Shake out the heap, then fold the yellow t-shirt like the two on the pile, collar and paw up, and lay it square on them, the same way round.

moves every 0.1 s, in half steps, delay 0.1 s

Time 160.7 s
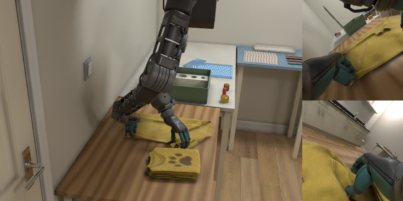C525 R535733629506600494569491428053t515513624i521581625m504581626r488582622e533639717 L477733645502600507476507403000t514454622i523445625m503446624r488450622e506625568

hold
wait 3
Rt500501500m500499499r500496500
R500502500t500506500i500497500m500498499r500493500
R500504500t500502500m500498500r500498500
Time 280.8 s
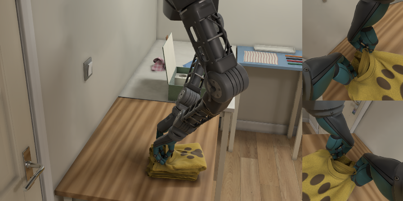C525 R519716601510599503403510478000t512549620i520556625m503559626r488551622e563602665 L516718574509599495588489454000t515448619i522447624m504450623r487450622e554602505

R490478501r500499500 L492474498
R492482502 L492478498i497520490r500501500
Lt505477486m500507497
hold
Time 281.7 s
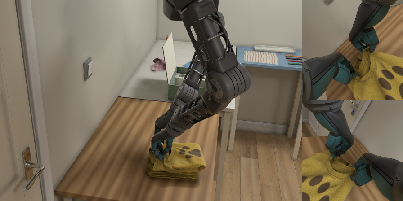C525 R518712602510599503403510478000t513549620i521557626m503559626r488550622e564601667 L514713573509599495588489454000t514447619i523448624m503450623r487451622e555601502

L502494497503496504500t501517505i499493501m500491502r500489500
L502496497503496504500t500519505m500491502r500492500
L499496497503498504500t500520505i500492501m500489503r500492500
L501498498503498504500i499494500
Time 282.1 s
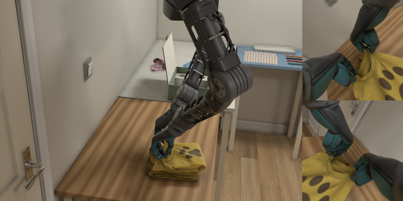C525 R518712602510599503403510478000t513549620i521557626m503559626r488550622e564601667 L514712573507600497589492456008t515464624i522441625m503441625r487440622e556600501

L502498497503498504500t500508500i499493500m501493500r500493500
L503498495501496503500
L503498495501496503500t500506500i499494500m500494500r500494500
L504500497501496503500t500506500i500495500m500495500r500495500
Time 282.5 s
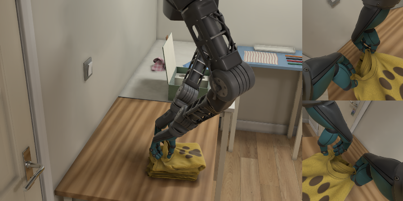C525 R518712602510599503403510478000t513549620i521557626m503559626r488550622e564601667 L514712572505600498590494457021t515471624i521435625m504434625r487434622e557599501

L502500497503496504500t500506500i500495500m500495500r500495500
L503500495t501506500i500495500m500495500r500495500
L506502494501496503500i500495500m500496500r500496500
L506502494500496504500t500506500i500494500m500495500r500495500
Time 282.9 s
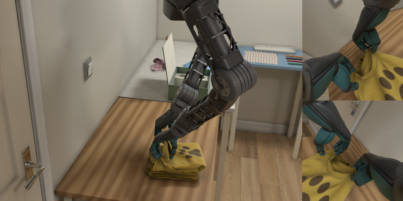C525 R518712602510599503403510478000t513549620i521557626m503559626r488550622e564601667 L515712571503600499591497459035t515478624i521428625m504428625r487428622e559598501

L507502495501496503500m500496500r500496500
L506502494501496503500t500506500i500495500m500495500r500495500
L506504494501496503500m500496500r500496500
L506504494501496503500
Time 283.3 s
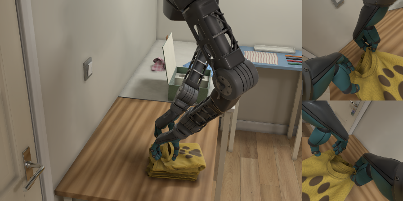C525 R518712602510599503403510478000t513549620i521557626m503559626r488550622e564601667 L516712570501600500593499463048t515485624i521422625m504422625r487422622e560598502

L505502496
hold
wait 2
L500504500
L500510500
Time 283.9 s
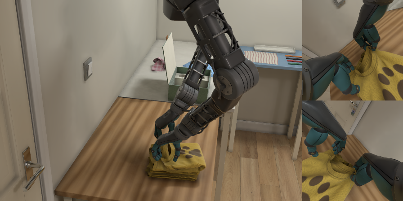C525 R518712602510599503403510478000t513549620i521557626m503559626r488550622e564601667 L517713569500600500593500464050t515486624i521421625m504421625r487420622e560598502

L500512500
L500512500
L500510500
L500510500
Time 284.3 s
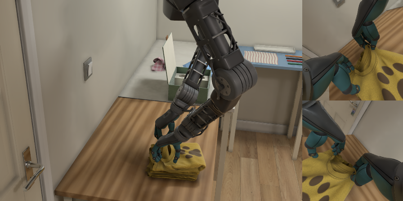C525 R518712602510599503403510478000t513549620i521557626m503559626r488550622e564601667 L517715569500600500593500464050t515486624i521421625m504421625r487420622e559599503

L502510501
L503512499
L500512500
L498512499
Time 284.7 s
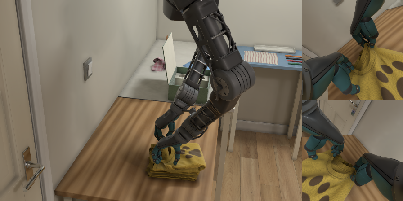C525 R518712602510599503403510478000t513549620i521557626m503559626r488550622e564601667 L517717569500600500593500463050t515486624i521421625m504421625r487420622e558600504

L500510500
L502510501
L502512501
L500512500
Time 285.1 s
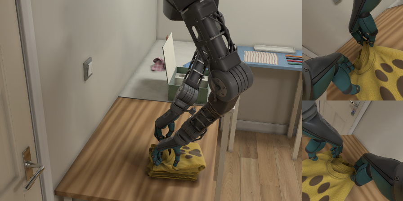C525 R518712602510599503403510478000t513549620i521557626m503559626r488550622e564601667 L517719570500600500593500464050t515486624i521421625m504421625r487420622e557601506

hold
hold
hold
L498500499501500498500t500494500i500503500m500501500r500506500
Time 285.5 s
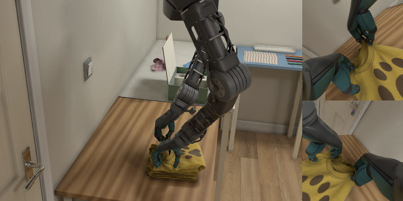C525 R518712602510599503403510478000t513549620i521557626m503559626r488550622e564601667 L517720570500600500593500464050t515486624i521421625m504421625r487420622e556601506

L497500501500500496500t501482498i500509499m500505499
L497500501498500495500t502469493i500517497m500509498
L498500503498500495500t503462487i499522495m500513497r500504500
L497500501498500495500t503471488i499519495m500512498r500505500
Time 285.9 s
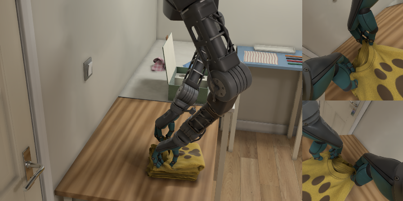C525 R518712602510599503403510478000t513549620i521557626m503559626r488550622e564601667 L517720570503600499593497464019t516464621i521433624m504427624r487426622e557601506

L497500501498500495500t501487496i500511498m500509499r500508500
L497500501497500496500t500498500i500506499m500504500r500508500
Lt500504503i500504500m500501501r500507500
Lt499506503i500503500m500500502r500506500
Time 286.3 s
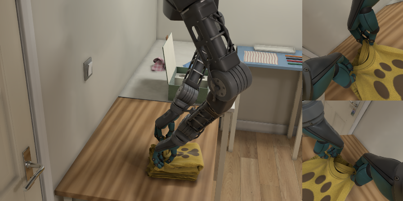C525 R518712602510599503403510478000t513549620i521557626m503559626r488550622e564601667 L516720570506600498593493464001t517454618i521438624m504437623r487436622e557601507

Lt499507503i500502500
Lt499508503i500499501m500499501r500501500
Lt499511503i500495501m500497501r500495500
Lt499514503i500492502m500495501r500493500
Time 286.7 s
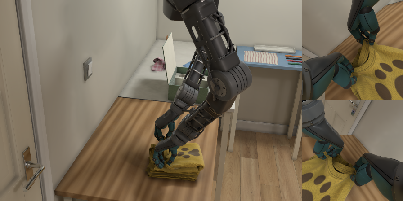C525 R518712602510599503403510478000t513549620i521557626m503559626r488550622e564601667 L516720570506600498593493464011t516463622i521439624m504436625r487438622e557601507

Lr500494500
hold
Li500499500
Lt500502501
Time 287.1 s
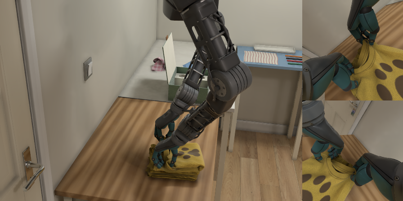C525 R518712602510599503403510478000t513549620i521557626m503559626r488550622e564601667 L516721570506600498593493464026t515474624i521432626m504432625r487432622e557601507

Lt500500501i500502500r500505500
Lt501492499i500506499m500502500r500506500
L499502502t502483495i500510497m500505498r500506500
Lt502480494i500511497m500506498r500504500
Lt501490497i500505499m500504499
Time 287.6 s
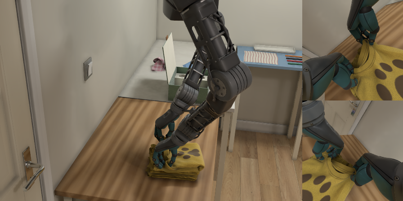C525 R518712602510599503403510478000t513549620i521557626m503559626r488550622e564601667 L516721570506600498593493464007t516460621i521441623m504436624r487438622e557601507

Lt500500501i500500501m500501500r500502500
L498500499t500495499i500504499m500502500r500502500
Lt501492497i500506498m500503499r500502500
L498500499t502483493i499512496m500507499r500503500
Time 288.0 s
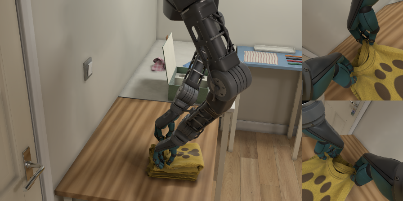C525 R518712602510599503403510478000t513549620i521557626m503559626r488550622e564601667 L516721570506600498593493464002t516458621i521442624m504439624r487441622e557601507

L497500501t502483492i499512495m500506498
Lt503476488i499517493m500507498
Lt504475486i499519492m501507497r500502500
Lt504474486i499520492
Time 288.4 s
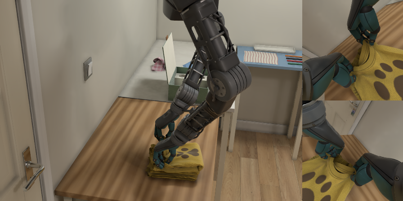C525 R518712602510599503403510478000t513549620i521557626m503559626r488550622e564601667 L516721570506600498593493464000t516456621i521441624m504444623r487443622e557601507

L497500501i499521492m501507498r500502500
Lt504474485i501522491r500502500
Lt504473485m500507497r500502500
Li503523491m500507497r500502500
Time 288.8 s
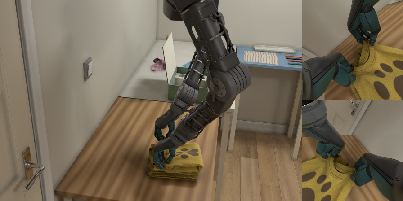C525 R518712602510599503403510478000t513549620i521557626m503559626r488550622e564601667 L516721570506600498593493464000t515456621i516441625m504445623r487445622e556601507

hold
Lt505472484i503524490m501508497r500501500
Lt503472484r500502500
hold
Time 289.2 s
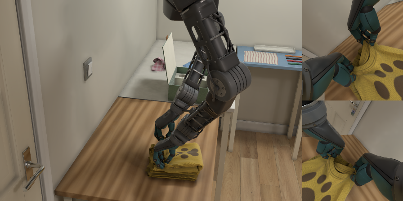C525 R518712602510599503403510478000t513549620i521557626m503559626r488550622e564601667 L516721570506600498593493464000t516455621i521442626m504445624r487447622e556601507

Li498524489m500508496
hold
hold
hold
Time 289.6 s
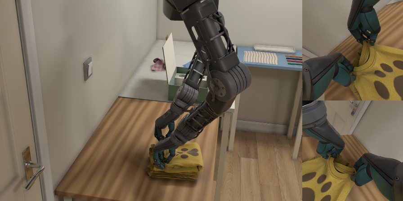C525 R518712602510599503403510478000t513549620i521557626m503559626r488550622e564601667 L516721570506600498593493464000t516455621i523442626m504445624r487449622e556601507

R500498500 L500496500t504472484
R499498502 L498492499
R497496501 L496486500
R497496501 L493482501m501509496
R496494500 L493480501
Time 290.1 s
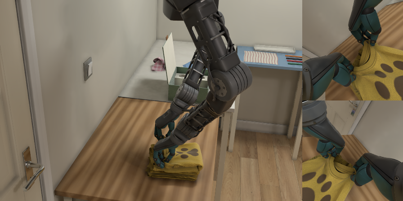C525 R517711602510599503403510478000t513549620i521557626m503559626r488550622e565601668 L515719570506600498593494464000t516454621i523442626m504445624r487449622e557601506

R496494500 L494480499
R496492500 L492480498
R496492500 L491480500
R495492502 L491480500
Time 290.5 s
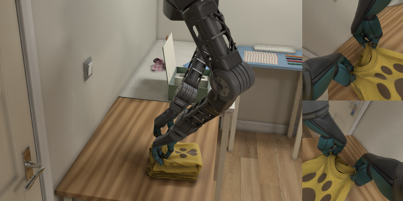C525 R517710602510599503403510478000t513549620i521557626m503559626r488550622e565600668 L514715570506600498593493464000t516454621i523442626m504445624r487449622e558599503

R493492501 L491480500
R493490501 L491480500
R496490500 L493480501
R496492500 L493484501
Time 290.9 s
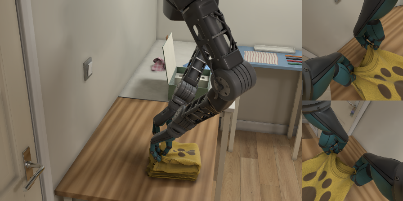C525 R515708602510599503403510478000t513549620i521557626m503559626r488550622e565600669 L512711570506600498593494464000t516454621i523442626m504445624r487449622e558598501

R496494500 L494488499
hold
hold
hold
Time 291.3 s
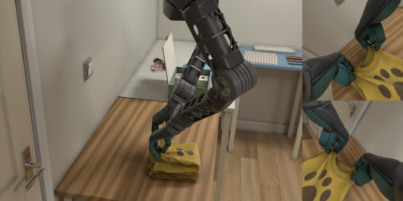C525 R515707602510599503403510478000t513549620i521557626m503559626r488550622e565600669 L511709570506600498593493464000t516454621i523442626m504445624r487449622e558598500

hold
R498504499 L497504501
R498508499 L497506501
R496512500 L495512502
R496516500 L497514501
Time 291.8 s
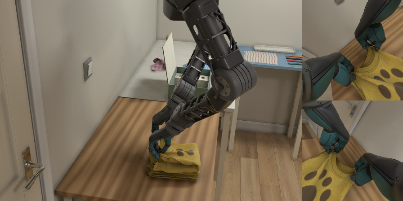C525 R514708602510599503403510478000t513549620i521557626m503559626r488550622e565600669 L511709570506600498593494464000t516454621i523442626m504445624r487449622e558598500

R495520502 L496518503
R497520501 L496516503
R497520501501500498500 L495518502499500497500
R497520501500500496500 L496518500497500494500
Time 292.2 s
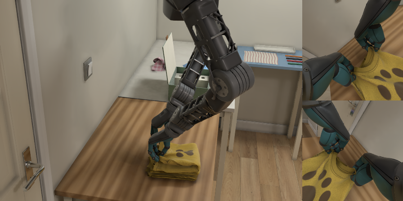C525 R514712602510599503403510478000t513549620i521557626m503559626r488550622e562602667 L510713570506600498593493464000t516454621i523442626m504445624r487449622e556600503

R496520500 L497518501496502491500
R497518501500500496500 L496516503498502492500
R500516500 L497514501498500495500
R498512499499502497500 L500512500497500496500
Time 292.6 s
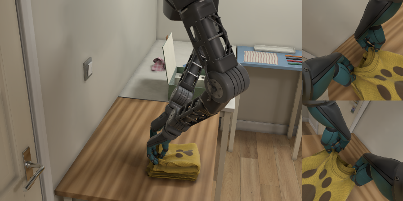C525 R513716602513599503403513478000t513549620i521557626m503559626r488550622e560604665 L509716570511599496592488463000t516454621i523442626m504445624r487449622e553602504

hold
hold
hold
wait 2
R492500498500498504500 L492498502501500503500
